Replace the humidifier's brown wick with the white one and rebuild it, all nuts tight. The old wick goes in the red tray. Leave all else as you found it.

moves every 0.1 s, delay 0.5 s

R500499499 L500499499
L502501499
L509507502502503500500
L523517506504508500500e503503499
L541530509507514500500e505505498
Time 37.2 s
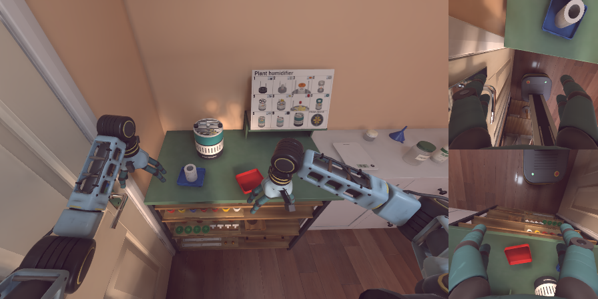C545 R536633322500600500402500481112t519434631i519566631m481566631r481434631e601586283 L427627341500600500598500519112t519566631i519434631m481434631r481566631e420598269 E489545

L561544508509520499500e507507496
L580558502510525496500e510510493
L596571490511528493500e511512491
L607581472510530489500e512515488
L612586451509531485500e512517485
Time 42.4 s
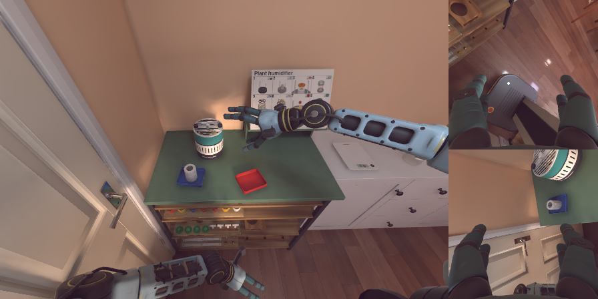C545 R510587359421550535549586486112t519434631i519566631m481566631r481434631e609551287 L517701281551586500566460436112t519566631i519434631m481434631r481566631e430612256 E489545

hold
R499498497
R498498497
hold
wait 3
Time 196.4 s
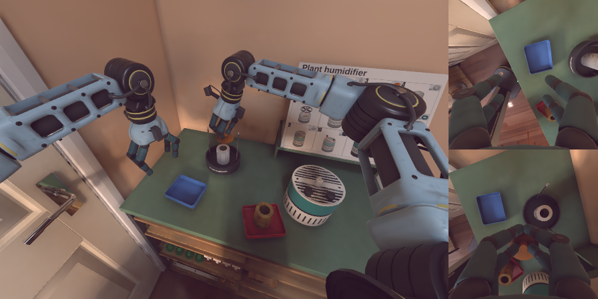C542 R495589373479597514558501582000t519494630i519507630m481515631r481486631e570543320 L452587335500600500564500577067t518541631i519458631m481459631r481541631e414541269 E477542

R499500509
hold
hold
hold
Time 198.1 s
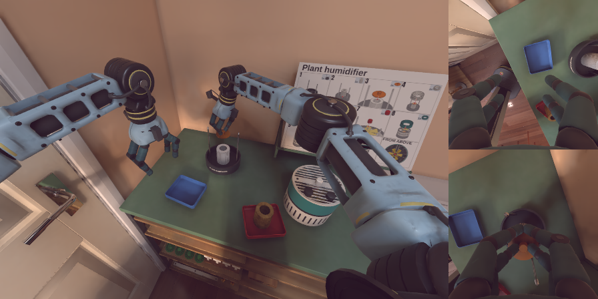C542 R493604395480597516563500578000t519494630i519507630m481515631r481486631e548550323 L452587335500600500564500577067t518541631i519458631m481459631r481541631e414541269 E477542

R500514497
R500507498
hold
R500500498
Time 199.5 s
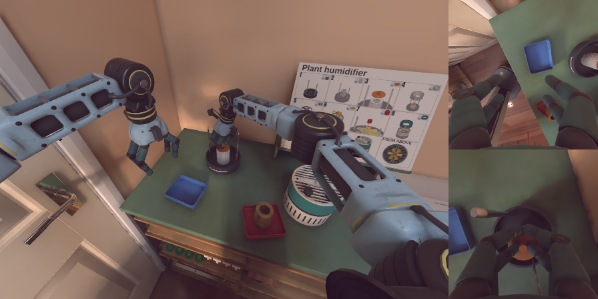C542 R493622396480597516563500578002t519491631i519509630m481515631r481485631e547559323 L452587335500600500564500577067t518541631i519458631m481459631r481541631e414541269 E477542

Rm500503500
hold
Rr500499501
Rm500501501
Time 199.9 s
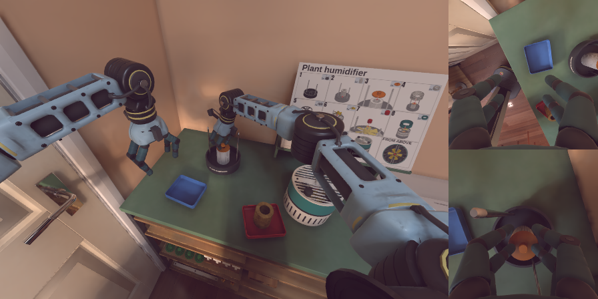C542 R493621396480597516563500578027t519478631i519521631m481522631r481478631e547559323 L452587335500600500564500577067t518541631i519458631m481459631r481541631e414541269 E477542

Rr500500501
hold
R500493498m500499500r500501500
R500479498
R500462498m500498500
R499449498r500501500
R500442497r500501500
R500440495
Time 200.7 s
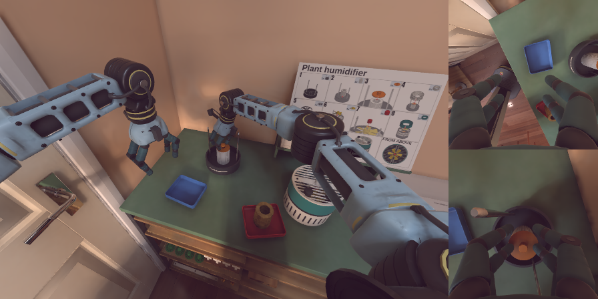C542 R493621396480597516563500578028t519478631i519522631m481524631r481476631e547559323 L452587335500600500564500577067t518541631i519458631m481459631r481541631e414541269 E477542

R501446485500499500500e511474497
R504458468500498500500e531476496
R506472451500497500500e546482494
R508484439499496500500
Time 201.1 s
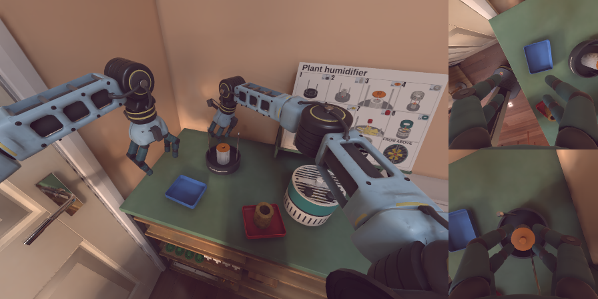C542 R493609395480597516563500578028t519478631i519522631m481523631r481477631e549554323 L452587335500600500564500577067t518541631i519458631m481459631r481541631e414541269 E477542

R508491434499495500500
R508494433498495500500
R507495438498495500500
R506496446498496500500
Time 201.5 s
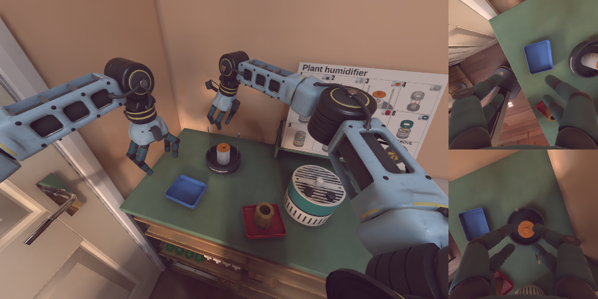C542 R494591389480596517562499579028t519478631i519522631m481522631r481477631e554545323 L452587335500600500564500577067t518541631i519458631m481459631r481541631e414541269 E477542

R504497460
R502498477
hold
hold
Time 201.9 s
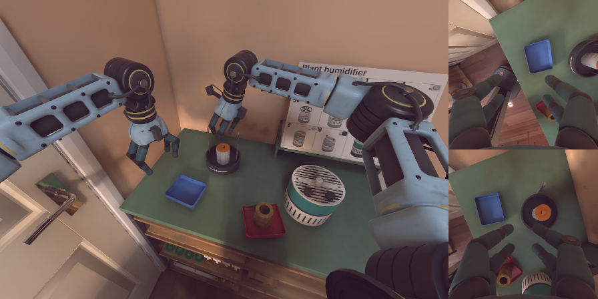C542 R497588368479596516558499582028t519478631i519522631m481522631r481477631e572542319 L452587335500600500564500577067t518541631i519458631m481459631r481541631e414541269 E477542

hold
hold
hold
hold
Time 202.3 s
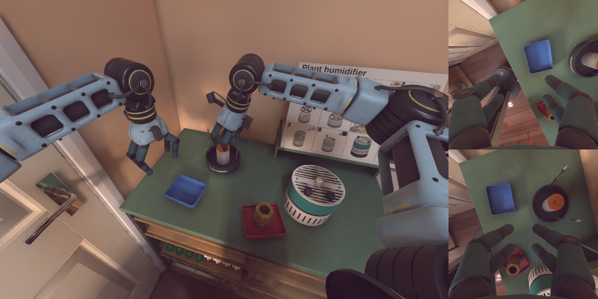C542 R498587356478596515555500583028t519478631i519522631m481522631r481477631e580542316 L452587335500600500564500577067t518541631i519458631m481459631r481541631e414541269 E477542

B501501494
B502502483
B503504469
B504505457
B505507447
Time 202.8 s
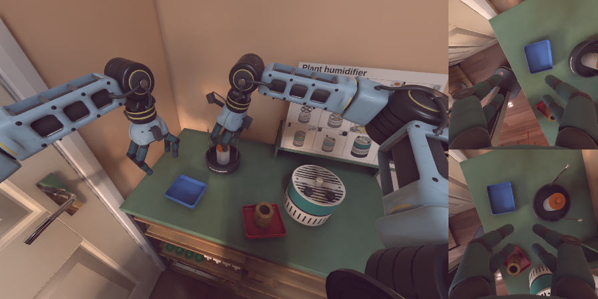C542 R498587356478597514555500583028t519478631i519522631m481522631r481477631e580542316 L452587335500600500564500577067t518541631i519458631m481459631r481541631e414541269 E477542

B507508438
B508509430
B508509424
B508509421
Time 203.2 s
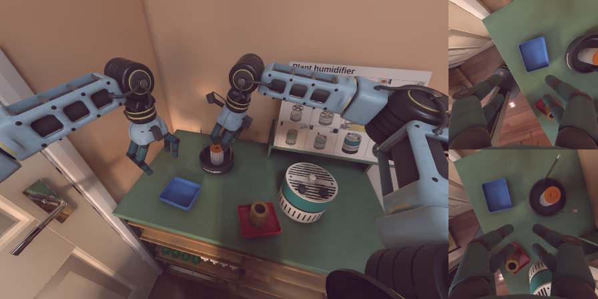C542 R498587356478597514555500583028t519478631i519522631m481522631r481477631e578542317 L452587335500600500564500577067t518541631i519458631m481459631r481541631e414541267 E477542

B509510420
B509510421
B508509424
B507508429
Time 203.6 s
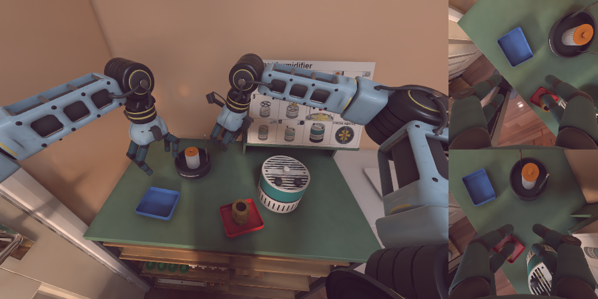C542 R498587356478597514555500583028t519478631i519522631m481522631r481477631e577542318 L452587335500600500564500577067t518541631i519458631m481459631r481541631e413541266 E477542

B506508436
B506507445
B505505456
B503504468
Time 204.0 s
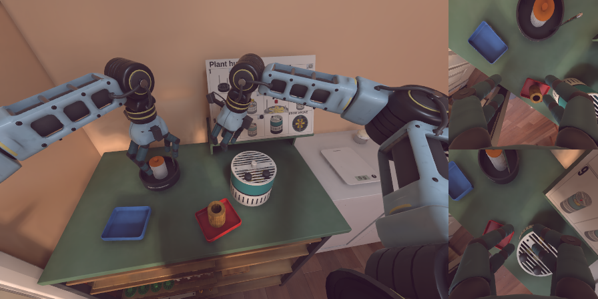C542 R498587356478597514555500583028t519478631i519522631m481522631r481477631e577542318 L452587335500600500564500577067t518541631i519458631m481459631r481541631e413541266 E477542

B502503481
hold
hold
hold
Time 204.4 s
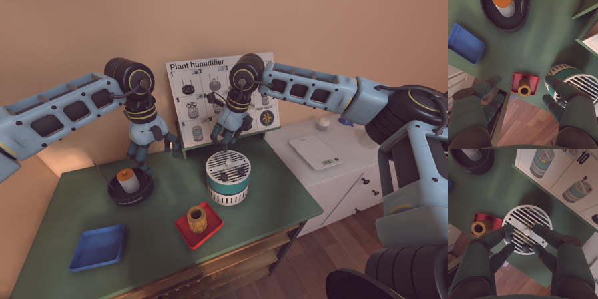C542 R498587356478597514555500583028t519478631i519522631m481522631r481477631e578542317 L452587335500600500564500577067t518541631i519458631m481459631r481541631e413541267 E477542

hold
R507507501496518505500t500498500i500502500m500502500r500498500 L505510503505490496500t500497500i500502500m500503500r500497500
R514515504492537510500 L510521508509478492500t500487500i500512500m500513500r500487500
R521522506488552514500r500499500 L515532513513467487500
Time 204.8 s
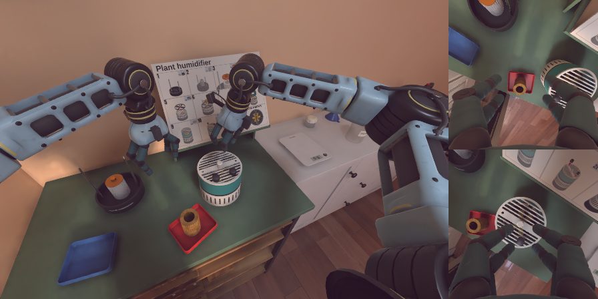C542 R498587356478597514555500583028t519478631i519522631m481522631r481477631e580542316 L452587335500600500564500577067t518541631i519458631m481459631r481541631e414541269 E477542

R523523506486557515500 L518538516515460483500t500488500i500512500m500512500r500488500
R524524506485559516500 L519542517515458479500t500495500i500506500m500505500r500495500
R524525506483559516500 L520542517514458477500t500496500i500505500m500505500r500495500
R524525507482559517500e521509485 L518538516512463476500t500499500i500502500m500501500r500499500
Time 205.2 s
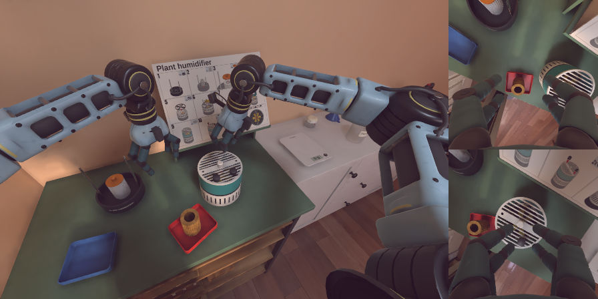C542 R499588356477596514564504577030t519477631i519523631m481523631r481477631e580543316 L453588336502600503559496581064t518540631i519459631m481460631r481540631e414541269 E477542

R523525506481558518500 L515532513509469478500t500496499i500507498m500507499r500493499
R523524506480558518500 L509520508506480485500t500499500i500503500m500502500r500498500
R524524506478557518500 L504509502t500496500i500507499m500507499r500493499
R523523506478554518500 Lt500501501i500499501m500500501r500501501
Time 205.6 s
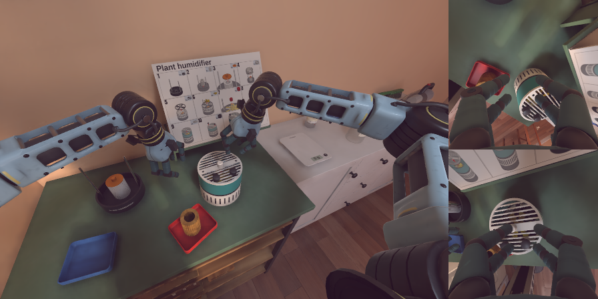C542 R507596359470594517594527518032t519476631i519524631m481524631r481476631e589548312 L460602343515596524514474596039t518526631i519472631m481473631r481528631e408548267 E477542

R521521506480549516500 Li500499501m500499501r500501501
R514514504486533511500
R507507501493517505500 Li500499500m500498500r500501500
R501501499
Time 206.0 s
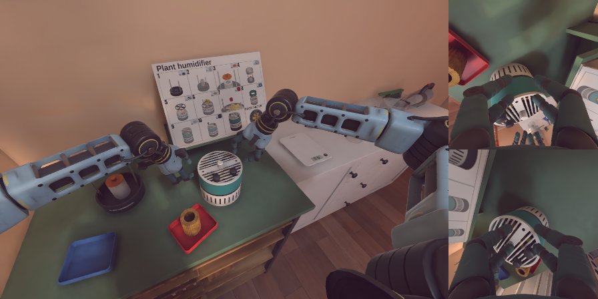C542 R515605362462591519574542447032t519476631i519524631m481524631r481476631e597551306 L465612348525588540475466591031t518524630i519476631m481477631r481524630e404557265 E477542

hold
hold
hold
hold
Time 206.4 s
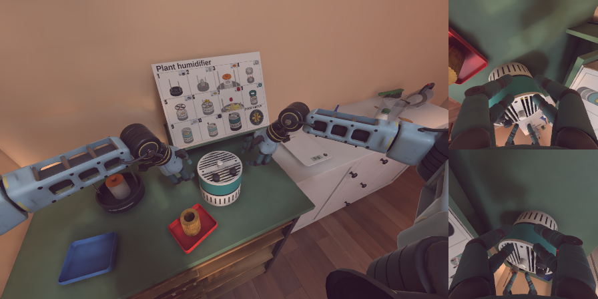C542 R522612364457588520528535411032t519476631i519524631m481524631r481476631e601554301 L465612348525588541474466590032t518524631i519476631m481477631r481524631e404558265 E477542

R500513499 L501513500
R500527499 L503527500
R500539498 L503539500
R499542498 L502543500
R500544498 L501544499
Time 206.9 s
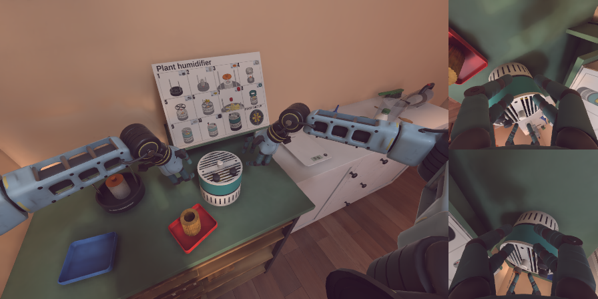C542 R522612364457588521526534410032t519476631i519524631m481524631r481476631e602554301 L465612348525588541474466590032t518524631i519476631m481476631r481524631e404558265 E477542

R499543498e491507509 L500543498
R498539497 L501540498
R496534497 L503535499
R493522497 L506523500
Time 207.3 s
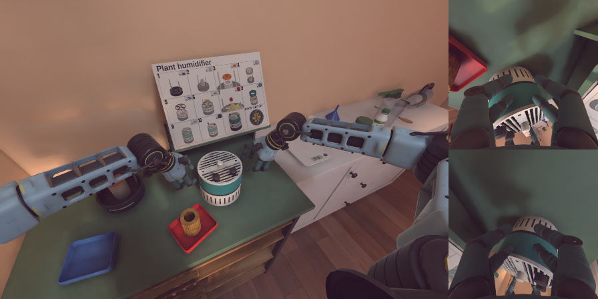C542 R522622364457588520526534410032t519476631i519524631m481524631r481476631e601556302 L466621348525588540474466590032t518524631i519476631m481476631r481524631e405561265 E477542

R491511496 L509512501
R491503496 L508503501
R492500496 L508500501
R493499496 L506499500
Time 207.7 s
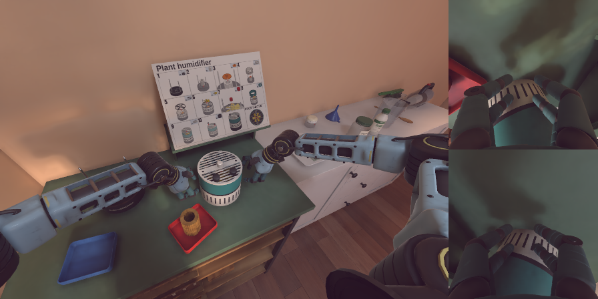C542 R521636364457588520526534410032t519476631i519524631m481524631r481476631e598559304 L466636348526588540474466590032t518524631i519476631m481476631r481524631e408569266 E477542

R492499496 L507499501
R491499497500500501500 L508499501
hold
Rr500501499
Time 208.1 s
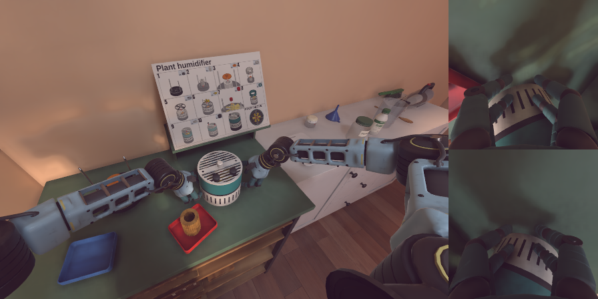C542 R519641363457588521526534410032t519476631i519524631m481524631r481476631e596560306 L469641349525588540474466590032t518524631i519476631m481476631r481524631e411572267 E477542

hold
hold
R492493497 L508493500
R492486497 L508486500m500501501
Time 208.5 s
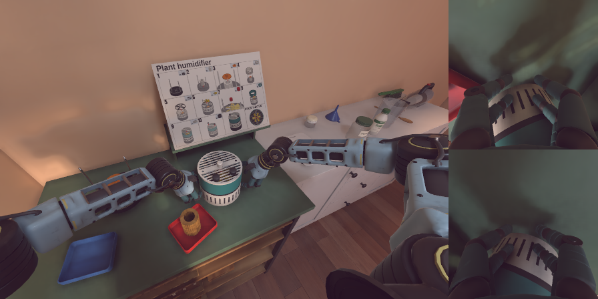C542 R518641363458588521527534410032t519476631i519524631m481524631r481476631e595560307 L469641350524588540475466591032t518524631i519476631m481476630r481524631e412572267 E477542

R492474497 L508474500
R492464496r500501500 L508464499
R492457496 L508456499m500502501
R492454496 L508454499
R492454497 L508453500e498478502
R492453497 L508452500e499478502
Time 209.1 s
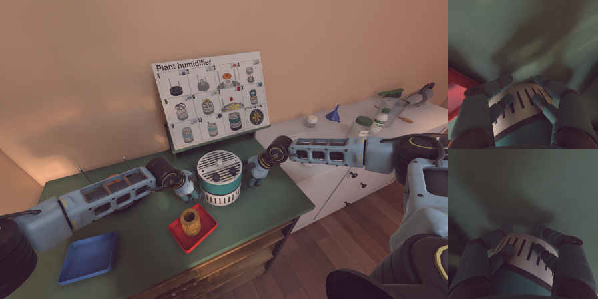C542 R519640363458588521527534410032t519476631i519524631m481524631r481476631e596560306 L469640349524589540476466591032t518524631i519476631m481475631r481524631e412571267 E477542

R492453497 L507452500m500503500e500479502
R492453496r500500501 L508452499e500480501
R492453496 L508453499r500501501
R492453496m500499501 L508452499
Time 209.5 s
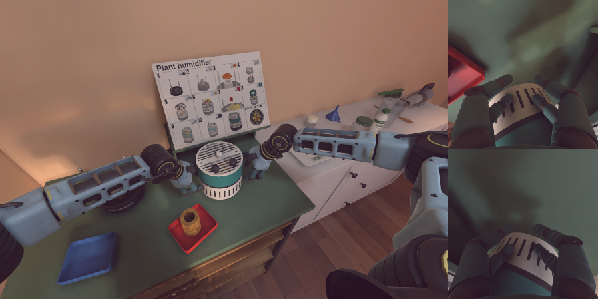C542 R519627363458588521527534410032t519476631i519524631m481524631r481476631e598557304 L469627349524588540476466591032t518524631i519476631m481475632r481524631e409565267 E477542

R492453496r500501500 L507452500m500504499
R492454496 L507453500
R492460496 L507459500
R492467496r500502499 L508467499r500500499
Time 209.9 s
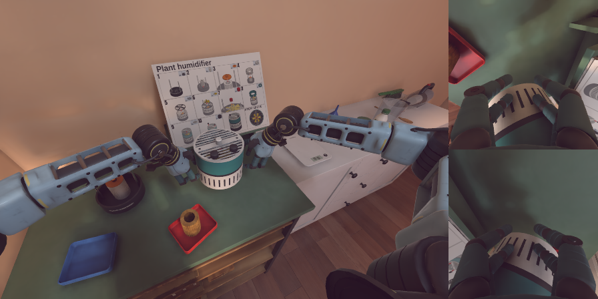C542 R519612363458588521527534410032t519476631i519524631m481525631r481476631e600554302 L469613349524589540476466591032t518524631i519476631m481475632r481524631e408558267 E477542

R492479496 L508479499m500504499
Rr500503499 L508488499r500499499
Lm500504499
Rm500499500
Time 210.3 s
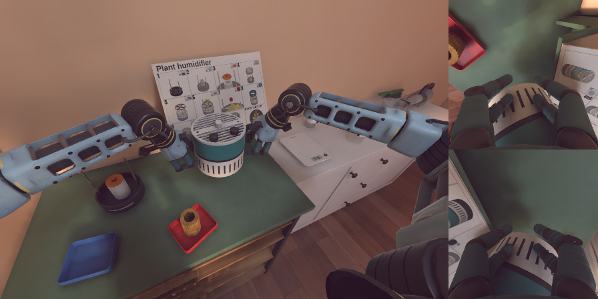C542 R518597363458588521527534410032t519476631i519524631m481524631r481475632e600551302 L469597349524589540476466591032t518524631i519476631m481475632r481525632e408551267 E477542

Lr500499500
Rr500504499 Lm500505500 E502500
E518498
E547496
